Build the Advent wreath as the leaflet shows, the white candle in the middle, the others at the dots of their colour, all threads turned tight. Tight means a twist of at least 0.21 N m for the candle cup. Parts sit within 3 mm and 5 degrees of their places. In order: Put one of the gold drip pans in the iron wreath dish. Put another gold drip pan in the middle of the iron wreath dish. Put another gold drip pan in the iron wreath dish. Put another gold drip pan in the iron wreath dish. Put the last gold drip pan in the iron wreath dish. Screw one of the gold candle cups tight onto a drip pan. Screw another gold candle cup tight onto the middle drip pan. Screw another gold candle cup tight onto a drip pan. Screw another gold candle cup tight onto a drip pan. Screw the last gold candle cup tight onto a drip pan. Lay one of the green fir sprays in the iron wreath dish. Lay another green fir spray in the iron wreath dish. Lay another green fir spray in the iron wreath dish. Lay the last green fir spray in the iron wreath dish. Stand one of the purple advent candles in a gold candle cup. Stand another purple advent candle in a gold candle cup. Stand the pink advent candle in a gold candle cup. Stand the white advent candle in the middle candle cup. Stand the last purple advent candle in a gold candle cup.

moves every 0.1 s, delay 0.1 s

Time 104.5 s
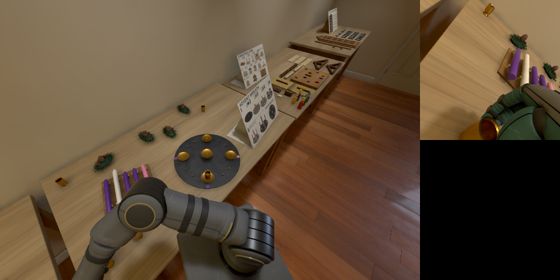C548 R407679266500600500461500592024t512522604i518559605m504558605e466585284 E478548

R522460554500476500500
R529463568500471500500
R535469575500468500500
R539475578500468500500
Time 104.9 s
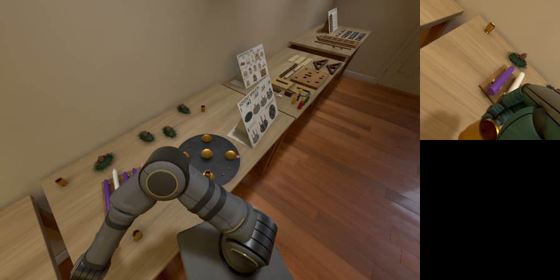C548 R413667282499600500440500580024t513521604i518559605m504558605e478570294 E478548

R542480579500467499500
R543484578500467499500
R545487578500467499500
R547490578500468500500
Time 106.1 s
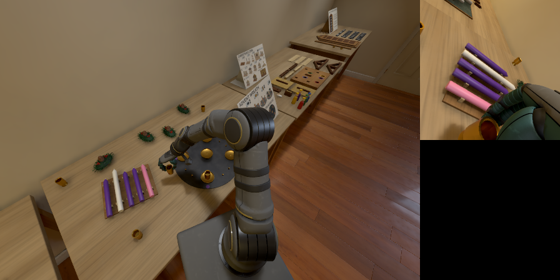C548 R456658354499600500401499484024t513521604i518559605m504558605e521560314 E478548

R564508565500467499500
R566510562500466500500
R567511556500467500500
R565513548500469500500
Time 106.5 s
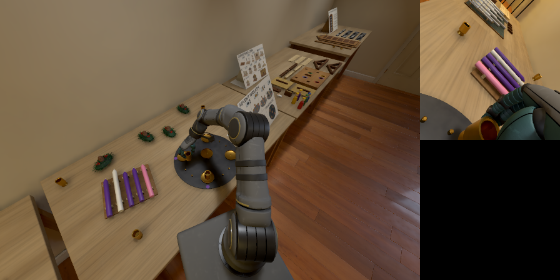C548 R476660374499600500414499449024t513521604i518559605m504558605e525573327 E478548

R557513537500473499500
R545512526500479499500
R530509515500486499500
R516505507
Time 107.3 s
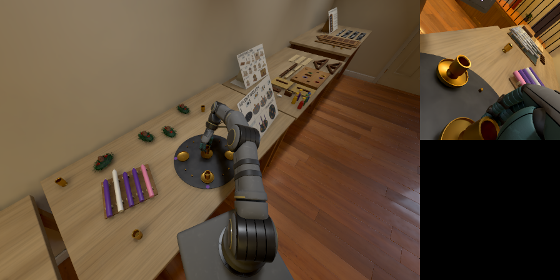C548 R497666387500600500435500424024t513521604i518559605m504558605e527594337 E478548

hold
R499501500
R499503501
R499506501
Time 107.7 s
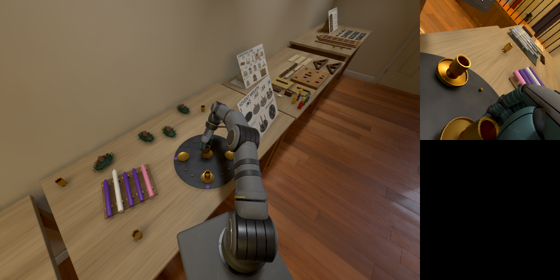C548 R496666387500600500435500424024t514521604i518559605m503557605e526594337 E478548

R499507501
R500507500
R500507500
R500507500t500515496
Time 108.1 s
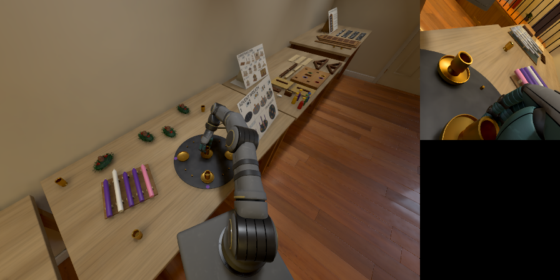C548 R496668387500600500435500424024t514521604i518559605m503557604e526596337 E478548

R500507500
R500499500
hold
hold
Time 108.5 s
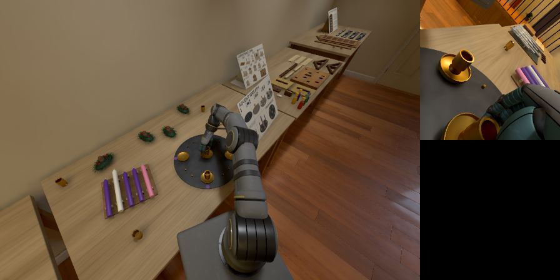C548 R496669388500600500435500424024t514521604i518558605m503557604e526597338 E478548

hold
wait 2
R500499499500505500500
R501499499500512500500
R501499499500524501500
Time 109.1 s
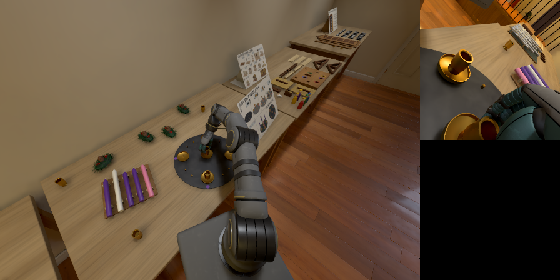C548 R496669387501600500433500426024t513521604i518558605m503557604e526596337 E478548

R501499499500535501500
R500499499500548500500
R500499499500559500500
R500499499500566500500
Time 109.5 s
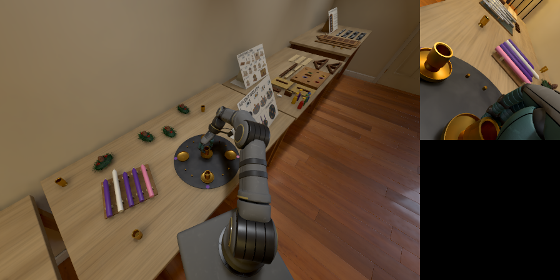C548 R496669387500600500410500456024t512521604i518558605m503557604e532588334 E478548

R500499500500570500500
R500499500500571500500
R501499500500571500500i500491498
R501500500500571500500
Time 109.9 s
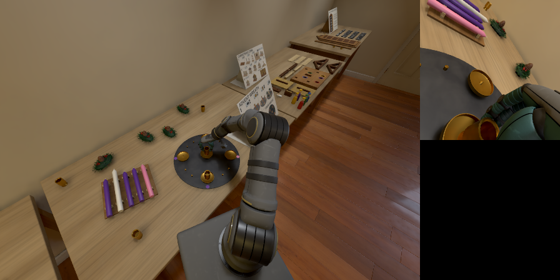C548 R496669387500600500405500530024t512520605i518557605m503557604e537573326 E478548

R501500500500571500500
R501500500500571500500
R501500500500571499500e481489493
R501500500500570499500
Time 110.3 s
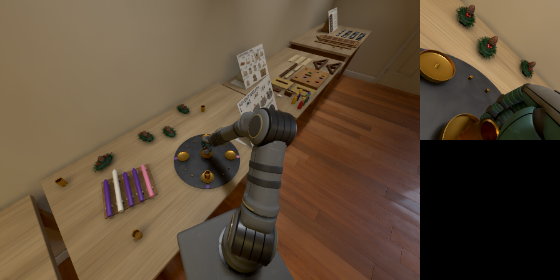C548 R496669388499600500453500588024t512520604i519557605m503557604e536565319 E478548

R501499500500570499500
R501500500500570499500
R501500500500571499500
R501500500499571499500
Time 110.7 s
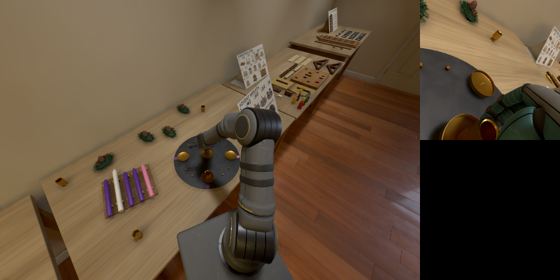C548 R496669388499600500528500596024t512520604i519557605m503556604e528564320 E478548

R500500500499571499500
R500500500499571499500
R500500500500571499500
R500500500500571499500t503516496i498492498
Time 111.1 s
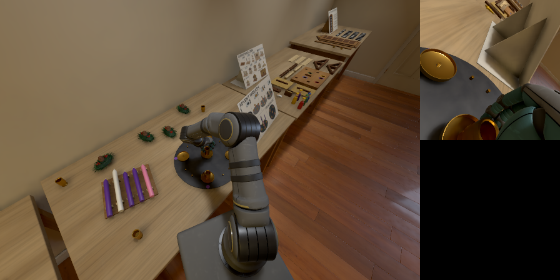C548 R497669387499600500587501549024t512520605i519557605m503556604e519572326 E478548

R500500500500568499500t502512497i499494499m500498499
R500500500499555499500t501504500i500498500m500499500
R501500500499538500500t500499500i501500500m500501500
R501500500t500499500i500501500m500501500
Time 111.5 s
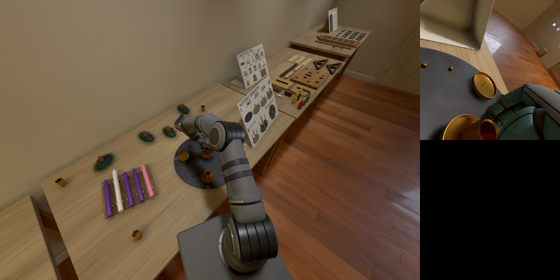C548 R496669387500600500598500481026t512519605i519558606m503557604e512586332 E478548

R501500500500504500500t500498500i500502500m500502500
R500500500500487500500t500498500i500503500m500503500
R500500501501472500500t500495499i500505499m500506500
R501500500500455500500i499504500
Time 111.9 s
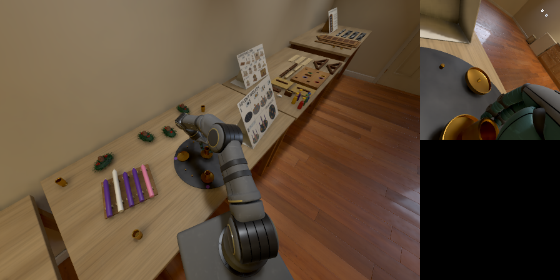C548 R496669387500600499597500478031t512517605i519561606m503559604e512589334 E478548

R501499500500442500500t501497500i499503500m500504501
R500499500500433500500t501499500
R500499499500429500500e526459478
R500499499500428501500t500501500
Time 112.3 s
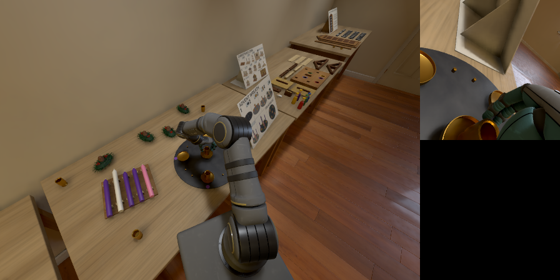C548 R497669388500600500593500538038t513513604i518564605m503564605e515578329 E478548

R500499498500427500500
R499500498500427501500
R499500498500427500500
R500500498499427500500
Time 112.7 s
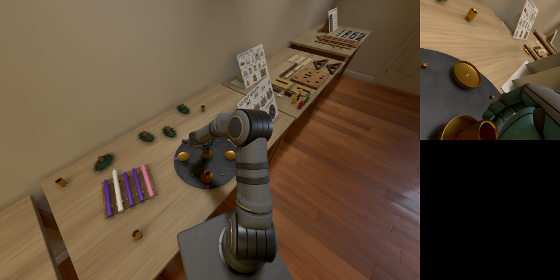C548 R496669388500600501538499593038t513514604i518564605m503564605e524567322 E478548

R501500498499427500500
R502500498499428501500
R502500499499428501500
R502500500500428501500e518516512
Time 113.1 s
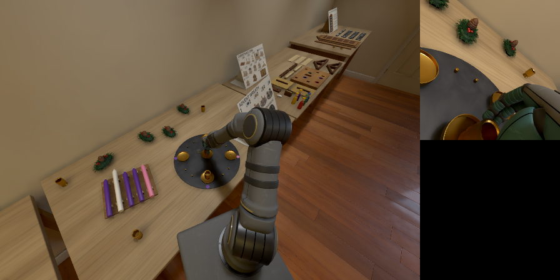C548 R496669387501600500460500592038t513514604i518564605m503564605e532563318 E478548

R502500501500427501500
R502500501500427501500
R502499501500427501500
R503500501500428500500
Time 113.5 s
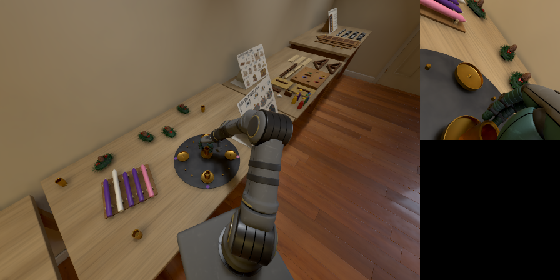C548 R495669387500600500406500535038t513514604i518564605m503564605e537569323 E478548

R503500502500428500500
R503501502499428500500
R502501501499431500500t500503500i500497500m500497500
R501501501499446500500t500505500i500495500m500495500
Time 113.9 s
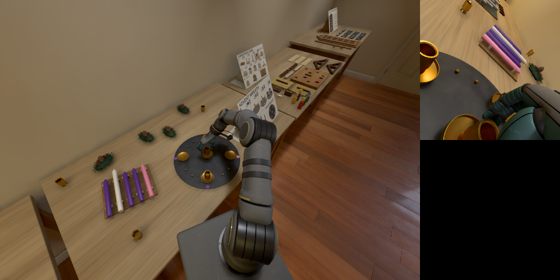C548 R496669387500600500409500457038t513514604i518564605m503564605e535583332 E478548

R501500501500463500500m500495500
R500500501500480500500t500504500i500495500m500495500
Rt500504500i500496500m500496500
Rt500504500m500499500
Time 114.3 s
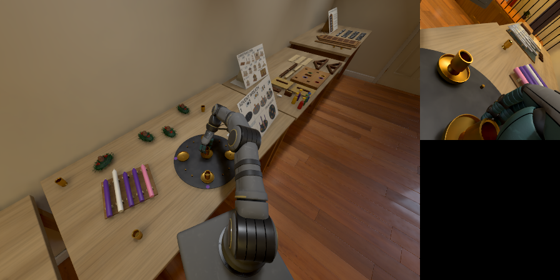C548 R496669387499600500434499425028t513519604i518559605m503559606e528595337 E478548

Rm500499499
Rt500509498i499494498m500497498
Rt501515496i499490497m500494498
Rt501515496i499490497
Rt501516496i499489497m501493499
R499499500t500513497i499490498m501495499
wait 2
R499500500t500512497i500491498
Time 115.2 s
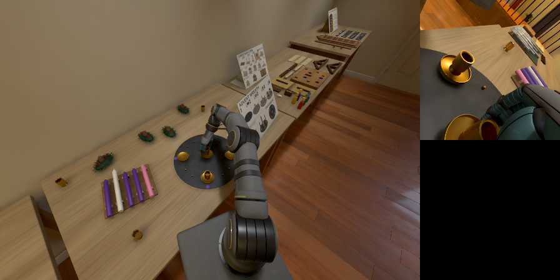C548 R496669387500600500435500424024t513520605i518557606m503557605e527596337 E478548

hold
Ri500492498
Rt500511497i499493498m500496499
R499500500500507500500t500510498i499494498m500497499
R499500500500520499500
R499499500500537500500t500512497i499493498
R499499500500553500500t500514496i499491498m500496499
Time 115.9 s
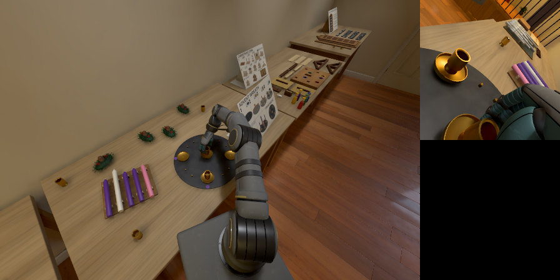C548 R496669387500600500427500431025t513519605i518557605m503557605e528595337 E478548

R500499500500564500500
R500499500500570500500t500514497i500492498
R500499500500573500500t500516496e512451469
R500500501500573500500t500518496i499491498
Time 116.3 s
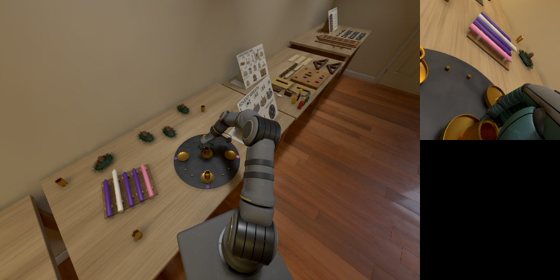C548 R495669387500600500400500492025t513519604i518556605m503556605e536580331 E478548

R501500500500573500500t501517496i499493498
R501500500500573500500t501516496
R502500500500573499500t502514496i499495498m500498499
R502500500499573499500t502513497
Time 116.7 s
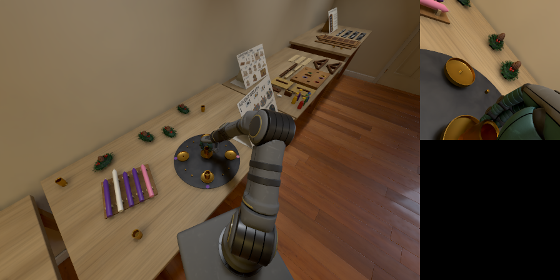C548 R495669387499600500425499566024t511519604i518555605m503556605e537568322 E478548

R502500500499573499500t503512498i499495499e477489494
R502500500500573499500t503515497i500492498m501496499
R502500500500572499500t503517496i500491498m501495499
R501500499500572499500i499490497
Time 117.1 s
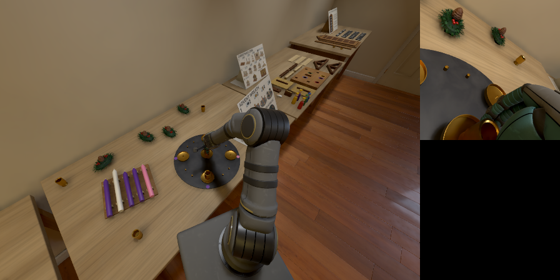C548 R496669388499600500495500600024t513520604i518557605m503557605e531564319 E478548

R501500499500572499500t501514496i499491497
R500500499500573499500t501513497i499492498m500496499
R500500499499573499500t501512497i499493498
R500500498499573499500m500497499
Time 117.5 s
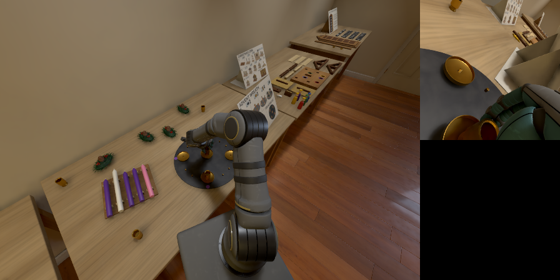C548 R496669388499600501568500574024t513520604i518556605m504557606e522568323 E478548

R500500498499572499500
R500500498499572499500
R499500498499563499500t501506498i500496499m500498499
R499500498499548500500t500499500i500499500m500499500
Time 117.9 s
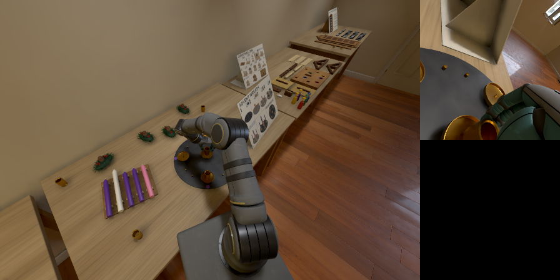C548 R496669387500600501600500503025t513520604i518557605m503557606e514581330 E478548

R500499499499529500500i500501500m500501500
R500499499500512500500t500498500i500501500m500502500
R500499499500495500500t500498500i500502500m500502500
R500500500500480500500t500497500i500502500m500503500
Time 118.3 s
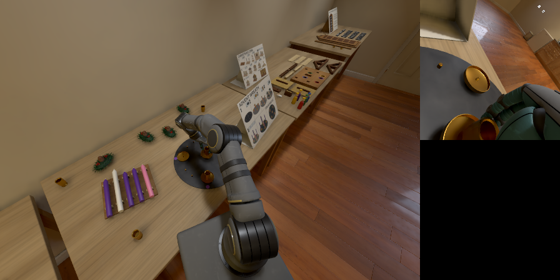C548 R496669387500600500596500471029t513518604i518560605m503559606e511590334 E478548

R500499500500463500500t500496500i499505500m500506500
R501499501500448500500
R501499500500436500500
R501499500500430500500i500501500
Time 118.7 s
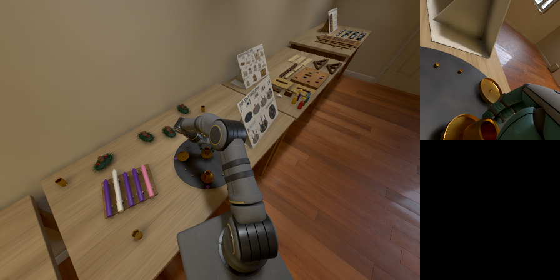C548 R496669387500600500599500510037t513514604i518564606m503564606e513583331 E478548

R500499499500428500500
R500499498500428500500e529465476
R500500498500428501500
R500500498499427501500
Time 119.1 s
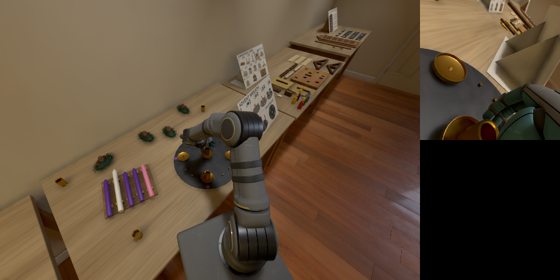C548 R496669388501600500563499577038t513514604i518565606m503565606e520570325 E478548

R500500498499427501500
R500500498500427500500
R501500498500427501500
R501500499500427501500
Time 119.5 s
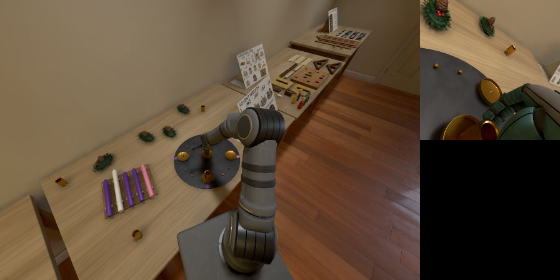C548 R496669388500600500489500599038t513514604i518565606m503565606e529563319 E478548

R502500499499428501500e522512509
R502500500500428500500
R502499501500428501500
R502499502500427501500
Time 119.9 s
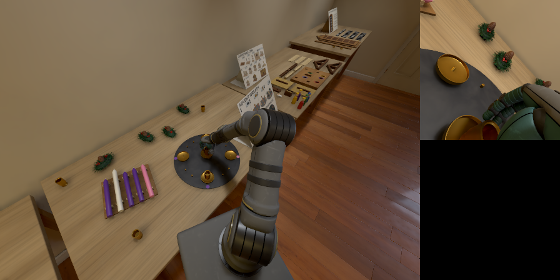C548 R495669387500600500421500561038t513514604i518565606m503565606e536566320 E478548

R503500502500427501500
R503501502500428500500
R503501501500428500500
R502500501500428500500
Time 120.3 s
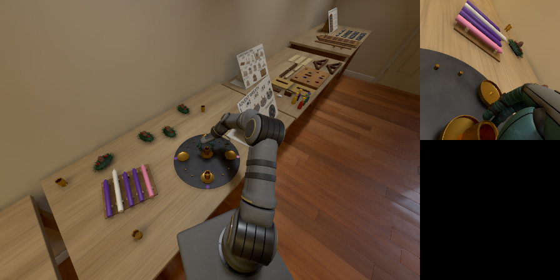C548 R495669387500600501401500486038t513514604i518565606m503565606e537578329 E478548

R502500500499437500500t500505500i500494500m500494500
R501500500499454499500
R501500500499472499500t500505500i500494500m500494500
Rt500504500i500495500m500495500
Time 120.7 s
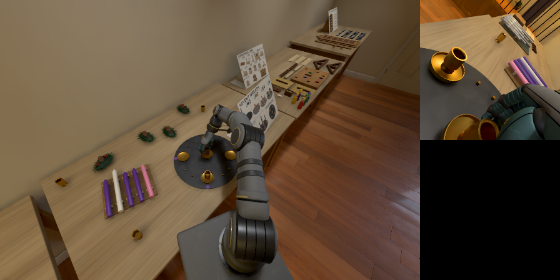C548 R496669387500600500430500429030t513517604i518560606m503560606e530593336 E478548

Rt500501500i500498500m500499500
Rt500507499i500495499m500498499
Rt500513497i500492497m500496498
Rt501516496i499490497m500495498
R499500500500502500500t501517496i499489497m500494498
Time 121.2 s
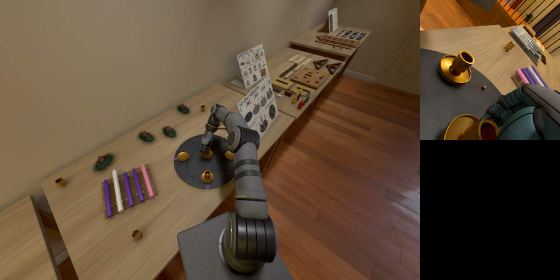C548 R496669387500600499435500424025t513520604i518557605m503557605e527597337 E478548

R499499500500514500500
R499499500500528500500t500516496
R499499500500546500500
R499499500500559500500
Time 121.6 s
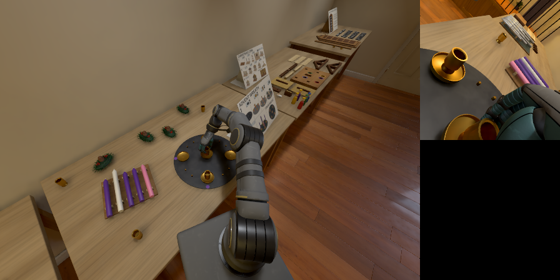C548 R496669387500600500423500436024t513520604i518557605m503556605e529594337 E478548

R500499500500568500500e523448473
R500499500500572500500
R500500500500573500500
R500500500500573500500t500515496i500492498m501497499
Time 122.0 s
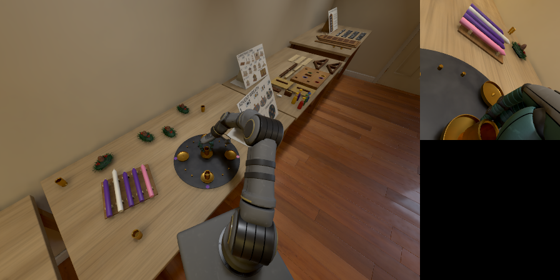C548 R495669387500600500400500502024t513519605i518556605m503556605e536579329 E478548

R501500500500573500500
R501500500500573499500t501514496i500493498
R501500500500572499500t502514497
R502500500500572499500e477485490
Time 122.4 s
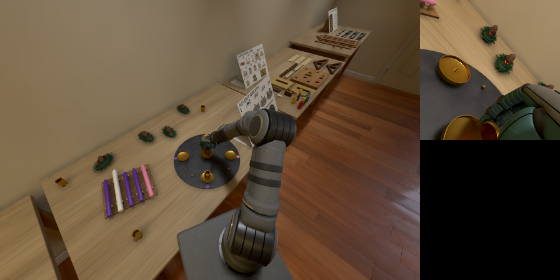C548 R495669387499600499432500573024t511519604i519556605m504557605e537567321 E478548

R501499500500572499500t504516496i499492498m500495499
R502499500500573499500i499491498e470500503
R501500499500573499500
R501500499500573499500
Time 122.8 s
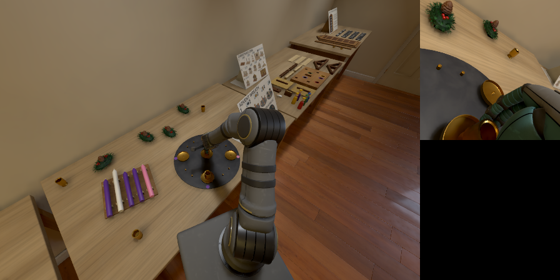C548 R496669388499600500505500600024t513520604i519556605m503556605e529563318 E478548

R500500499500572499500t502514497i499492498m500496499
R500500498499572499500t501513497m500497499
R500500498499572499500t501512497i499493498
R500500498499573499500t501511498i499494498
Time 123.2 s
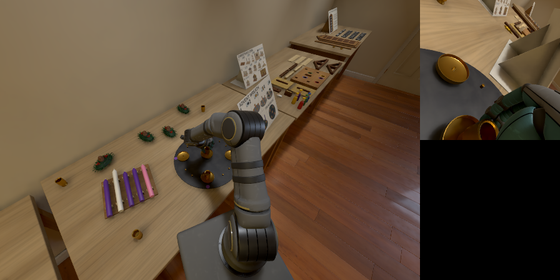C548 R496669388499600501575500567024t513519604i518556606m503556605e521569324 E478548

R499500498499573499500m500498499
R499500498499570499500t501508499i499496499
R499500498499556500500t500502500i500498500m500499500
R500500498499538500500t500499500i500499500m500499500
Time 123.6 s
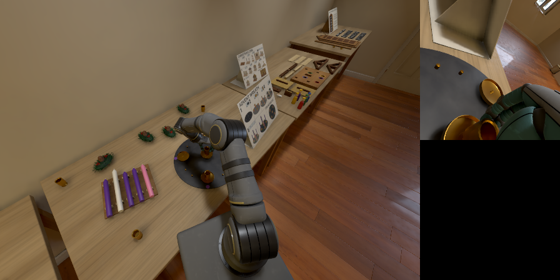C548 R496669387500600500600500494025t513520605i518557606m503557605e513582331 E478548

Rt500498500i501500500m500501500
R500500499500504500500t500497500i500501500m500502500
R500500500500487500500t500497500i500502500m500503500
R500499500500472500500t500494500i499506500m500507500
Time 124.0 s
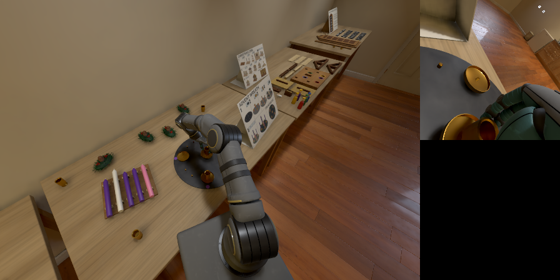C548 R496669387500600500596500472029t513517605i519559606m503559606e511589334 E478548

R500499500500455500500t500497500i499507499
R501499500500442500500i499505499
R501499500500433500500i499501500
R501499500500429500500
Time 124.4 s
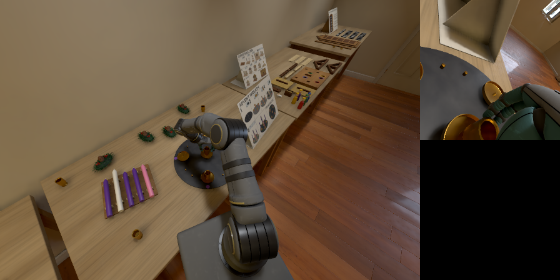C548 R496669387500600500598500519039t513514605i518566605m503565606e513581331 E478548

R500499499500427500500i500499500
R499500498500427500500
R499500498500427501500
R500500498499427501500
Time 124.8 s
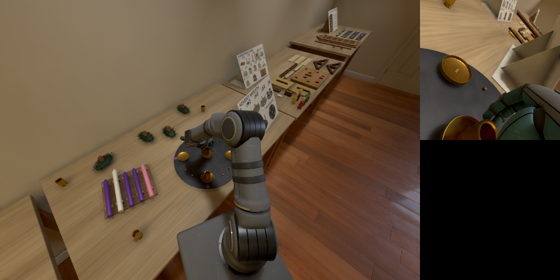C548 R496669388500600500555499583039t513514605i518565605m503565606e520569323 E478548

R500500498499428501500e532487486
R501500498499428500500
R501500498500428501500
R501499499500427501500
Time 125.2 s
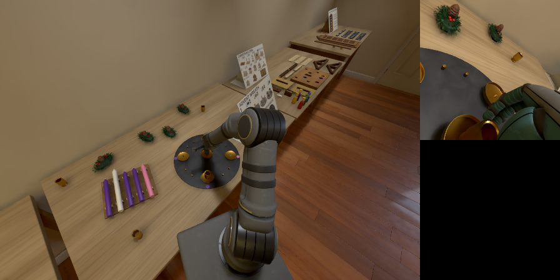C548 R495669387500600500479500598039t513514605i518565605m503565606e529563318 E478548

R502499500500427501500
R503499501500427501500
R503500501500428500500e508530525
R503500502500428500500
